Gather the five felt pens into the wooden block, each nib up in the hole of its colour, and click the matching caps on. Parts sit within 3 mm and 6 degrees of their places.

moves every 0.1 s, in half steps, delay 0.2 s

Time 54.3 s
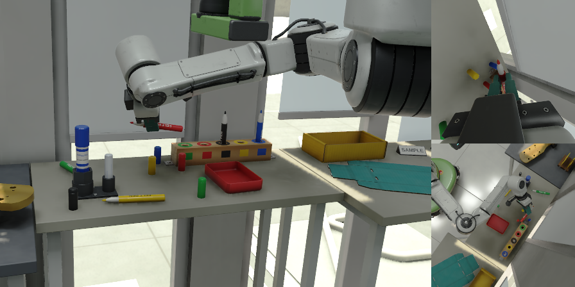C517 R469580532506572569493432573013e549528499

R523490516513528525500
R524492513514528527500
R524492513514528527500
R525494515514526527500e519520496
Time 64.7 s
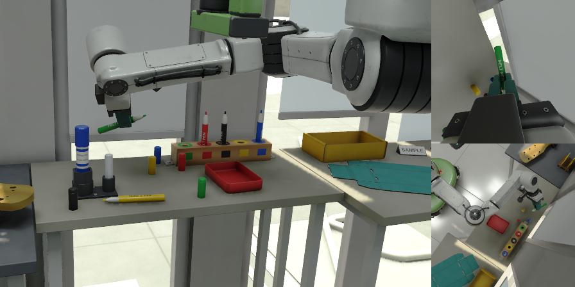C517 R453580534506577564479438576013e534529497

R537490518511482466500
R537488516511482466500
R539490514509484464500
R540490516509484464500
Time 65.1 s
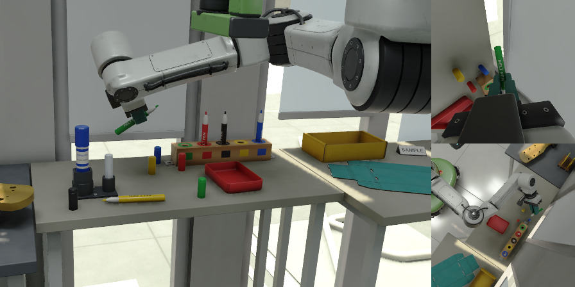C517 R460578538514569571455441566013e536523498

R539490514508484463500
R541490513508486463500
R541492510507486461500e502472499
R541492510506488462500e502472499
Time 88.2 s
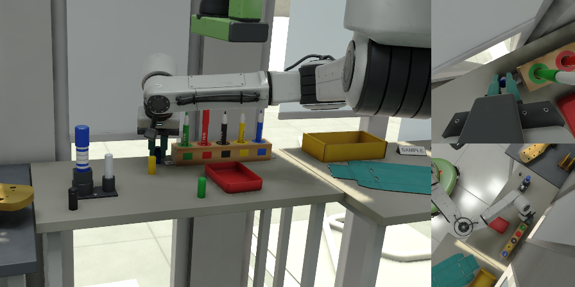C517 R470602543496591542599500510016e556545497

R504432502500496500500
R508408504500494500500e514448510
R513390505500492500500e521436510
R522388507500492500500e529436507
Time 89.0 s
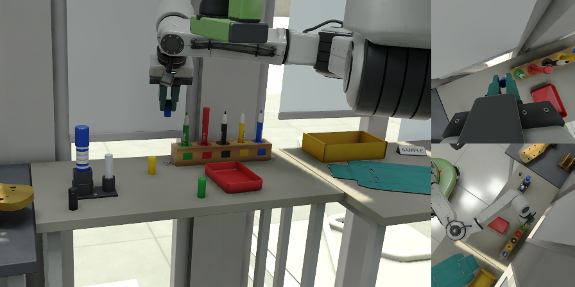C517 R475573544492591542598500518016e563529499

R604478538500492500500e587496486
R607504538499490498500e587508479
R609510539500490500500e588516473
R611508538500492500500e583512472
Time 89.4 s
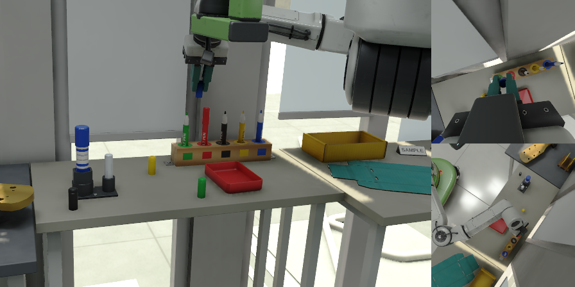C517 R496561552490591541597500525016e578523497

R610510536500492500500e576512469
R604512535500492500500e571514466
R592512531500492500500e556510471
R573520525500494500500e545514474
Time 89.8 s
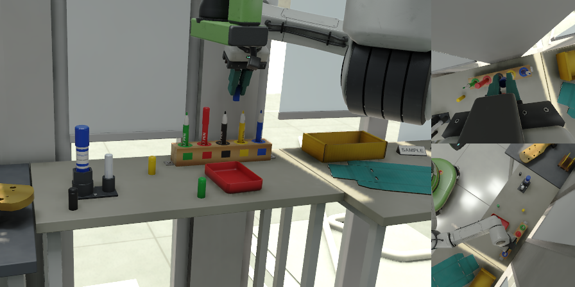C517 R519563559487591540595500531016e596526491

R547516516500496500500
R526514509
R509510503
R503502501502500499500
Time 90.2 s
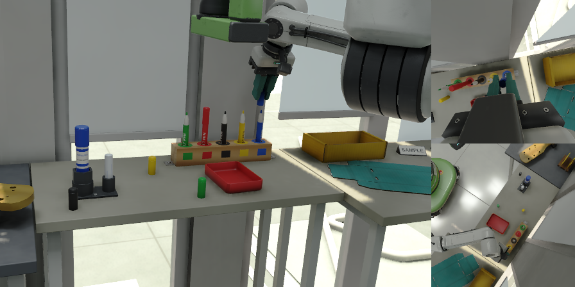C517 R532567564485591539594500535016e605528486

hold
R500498500
hold
R500506500
R498516501498498501500
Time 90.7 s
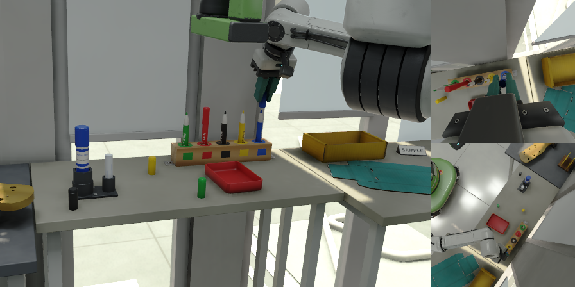C517 R533568564486591540594499535016e606529485

R498526501
R499530498
R499532498
R500530500
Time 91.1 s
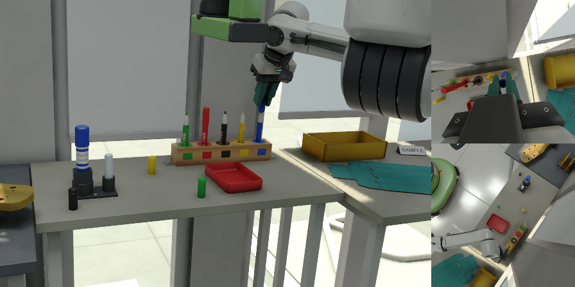C517 R533571564485591539593500536016e606531485

R500528500
R500526500e502512496
R500522500e502510496
R502520499e500506500
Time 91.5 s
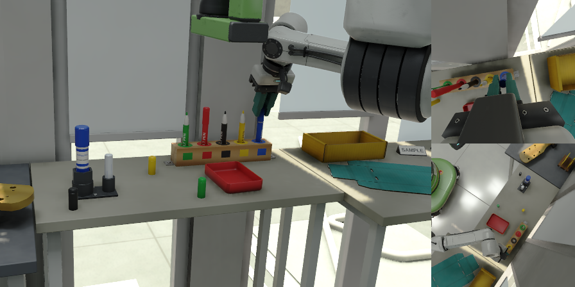C517 R533577564485591539593500536016e606535485

R502514499
R500498500
R500488500
R500484500
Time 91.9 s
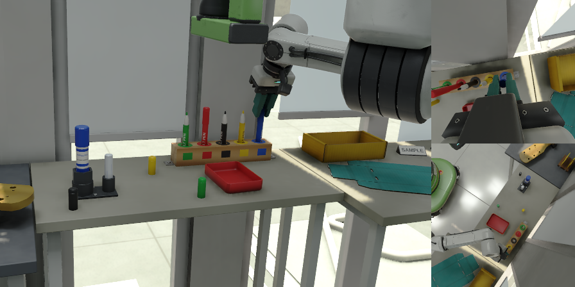C517 R533578564484590540593500536016e606535485

R502486499
hold
hold
hold
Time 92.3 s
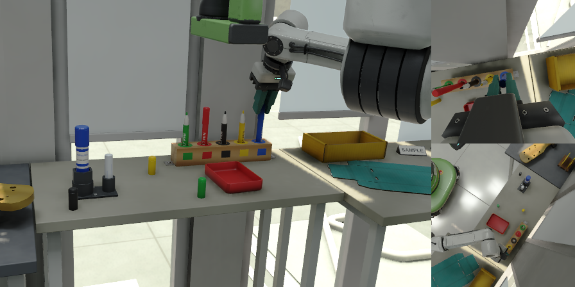C517 R533575564485591539593500536016e606534485

R499508498
R499516498500500500514
R500514500
R500506500
hold
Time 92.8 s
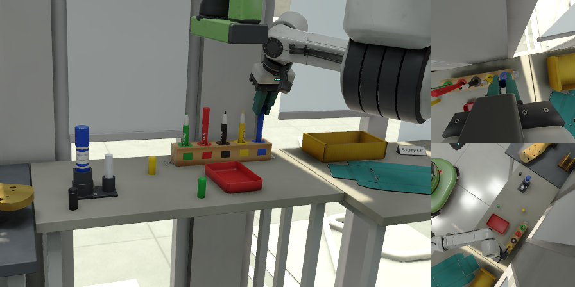C517 R533576564485591539593500536016e606535485

hold
hold
hold
hold
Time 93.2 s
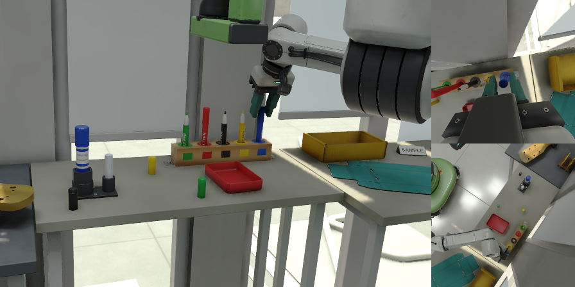C517 R533578564485591539593500536030e606536485

hold
R503488493
R503474483500500500510
R501456463e521474488
R495448440e526472485
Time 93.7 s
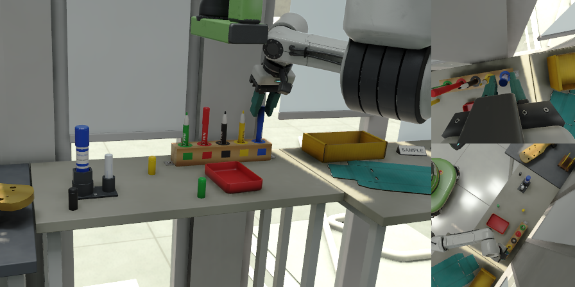C517 R533576563485591539593500536030e606535485

R473464419e519482489
R450492406e503502498
R433508406e486510507
R424514411e473510517
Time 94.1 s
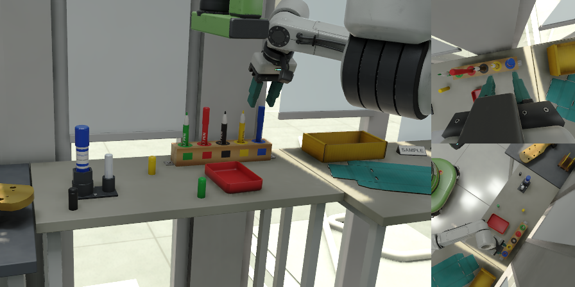C517 R529569550485591540593500536040e610531482

R419520415e463510523
R416518417e452512528
R414518421e439510532
R415520423e428514533
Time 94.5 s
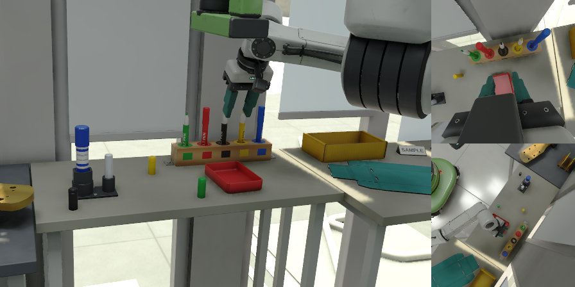C517 R516571534485591540593500536040e605533485

R414520421e422516532
R412518422e417512531
R412518425e410512528
R412518425e402514524
